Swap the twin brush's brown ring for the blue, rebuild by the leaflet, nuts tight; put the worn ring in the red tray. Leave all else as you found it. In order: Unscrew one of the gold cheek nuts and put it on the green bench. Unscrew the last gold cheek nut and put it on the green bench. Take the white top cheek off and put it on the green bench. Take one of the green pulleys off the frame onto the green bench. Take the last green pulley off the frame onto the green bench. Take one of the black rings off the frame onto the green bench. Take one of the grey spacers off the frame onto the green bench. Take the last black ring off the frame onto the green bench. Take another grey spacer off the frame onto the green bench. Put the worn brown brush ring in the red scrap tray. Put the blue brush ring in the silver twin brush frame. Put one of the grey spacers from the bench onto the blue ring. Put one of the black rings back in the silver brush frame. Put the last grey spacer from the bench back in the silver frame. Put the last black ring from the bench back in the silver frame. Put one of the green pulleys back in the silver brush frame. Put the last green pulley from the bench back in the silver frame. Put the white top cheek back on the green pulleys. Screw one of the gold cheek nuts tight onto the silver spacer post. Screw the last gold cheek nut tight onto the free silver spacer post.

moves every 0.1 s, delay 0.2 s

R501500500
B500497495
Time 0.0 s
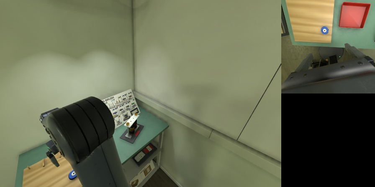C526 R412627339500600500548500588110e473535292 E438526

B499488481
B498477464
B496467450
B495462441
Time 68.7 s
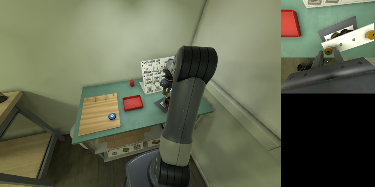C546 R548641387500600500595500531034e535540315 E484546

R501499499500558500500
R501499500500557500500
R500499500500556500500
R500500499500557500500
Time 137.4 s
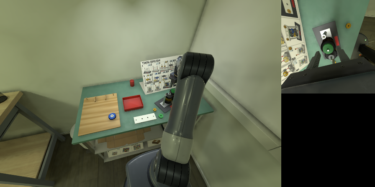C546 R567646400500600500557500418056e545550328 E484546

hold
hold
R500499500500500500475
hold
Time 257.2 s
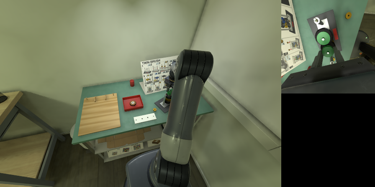C546 R557649394500600500557500418037e540546324 E484546

hold
hold
R500500499500500500515
hold
hold
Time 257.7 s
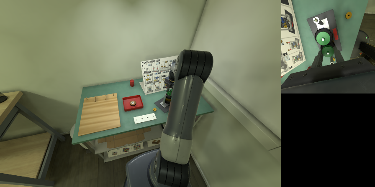C546 R557649394500600500557500418042e540546324 E484546

hold
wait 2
R500493500
R500485500
R499474499
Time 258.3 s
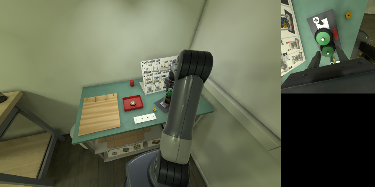C546 R557647394500600500557500418052e540546324 E484546

R497468496500500500522
R488472489500502500500
R477482482500505500500
R466492474500507500500
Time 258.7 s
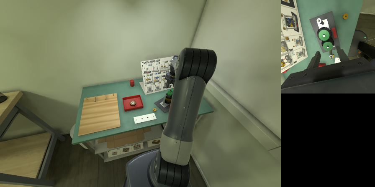C546 R555636392500600500556500417064e538541318 E484546

R457500467500508500500
R454509464500509501500
R456518466500509501500
R459528468499510500500
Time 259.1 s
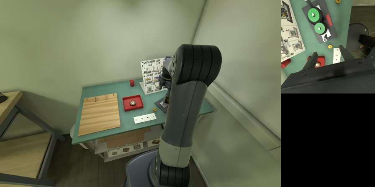C546 R537636379500600501545500411074e531535307 E484546

R461534470499510500500
R464536472500509501500
R467536473500509501500
R472533477500508500500
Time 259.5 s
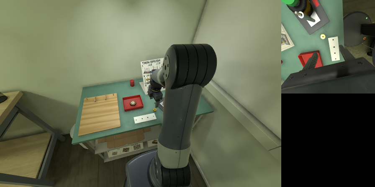C546 R520651366500600500532500405074e525534305 E484546

R478529483500506500500
R485528488500504501500
R492525493
R497518496
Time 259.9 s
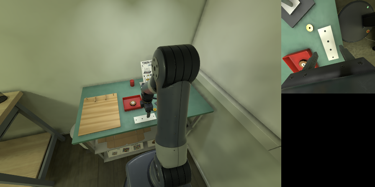C546 R510665359500600500522500403074e519537311 E484546

R499510499
R500504500
hold
R501500499
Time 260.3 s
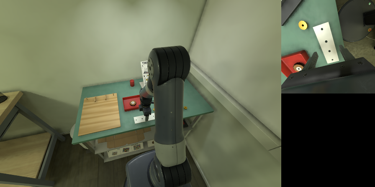C546 R509670358500600500522500403074e518540315 E484546

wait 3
R501505500
R501512500
R501517499
R501519499
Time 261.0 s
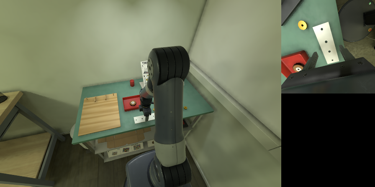C546 R509672358500600500522500403074e517541317 E484546

R501516500
R500510500500499500472
R500505499
hold
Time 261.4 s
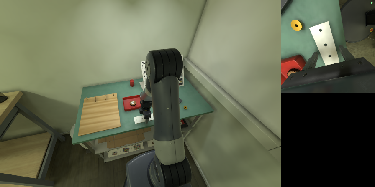C546 R509679358500600500522500403074e516545323 E484546

hold
hold
hold
hold
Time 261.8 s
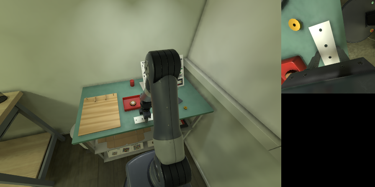C546 R509680358500600500523500403055e516545323 E484546

hold
R501493500
R501484500
R502471501
R505459503
R510450507500497500500
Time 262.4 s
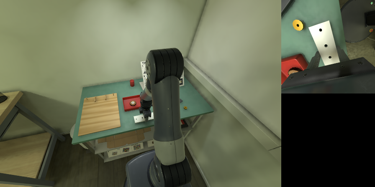C546 R509673358500600500523500403055e518541317 E484546

R515444511500493500500
R520444515500492500500
R523447517500492499500
R531455523500492499500
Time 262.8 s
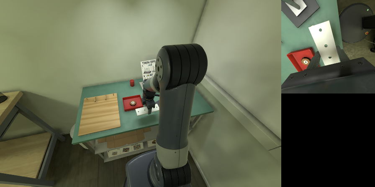C546 R515650363500600500531500405055e523533302 E484546

R539465529500491500500
R545480534500492500500
R548491537500492500500
R550498538500492500500
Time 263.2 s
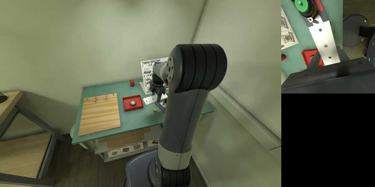C546 R532633373500600500543500410055e530532301 E484546

R549500536500493499500
R544500532501494499500
R538501529501494500500
R529505522500495500500
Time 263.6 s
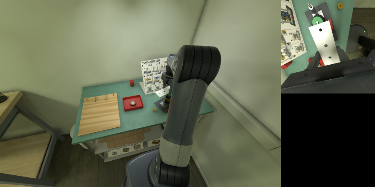C546 R552634390500600500553500415055e537540315 E484546

R520510515500497499500
R511511508
R504509502
R500504499
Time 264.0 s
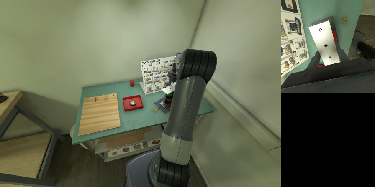C546 R562638397500600499557500418055e542546323 E484546

hold
hold
hold
R500501499
R500502499500499500500
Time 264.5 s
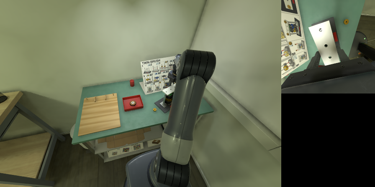C546 R562639397500600500557500418055e542546323 E484546

R501504499
R501504499
R500504499
R500504499
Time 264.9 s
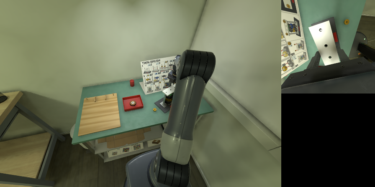C546 R562641397500600500558500418055e542546324 E484546

R500505499
R500504499
R500504499
R500504499
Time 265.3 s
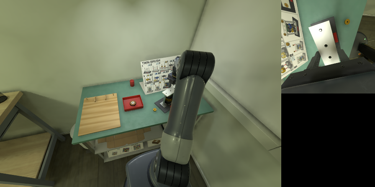C546 R562643397500600500558499418055e542547325 E484546

R500504499
R500504499
R500503499
hold
